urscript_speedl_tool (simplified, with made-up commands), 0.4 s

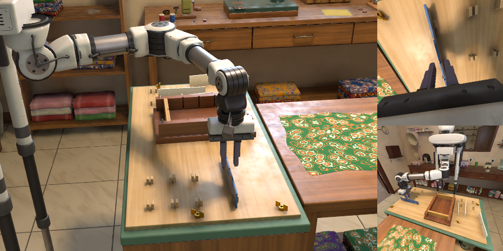R 90 662 1058, 0 100 0, -100 0 -8, 20. Base. Camera 743, -1 46 89, 100 2 0

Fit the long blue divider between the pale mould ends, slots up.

speedl(in_tool([0.001, 0.000, 0.035, 0.00, 0.00, 0.00]), a=5)
rq_move(208)
set_base([0.000, 0.000, 0.000])
